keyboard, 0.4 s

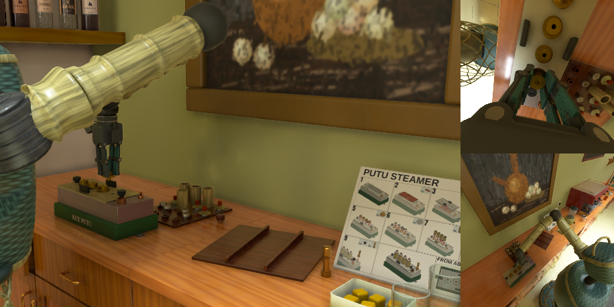R -383 352 1567, -1 100 -1, 68 1 74, 24. Base. Camera 536, 0 19 98, 100 -1 0

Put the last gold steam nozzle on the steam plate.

> d6 f10 s3 x4
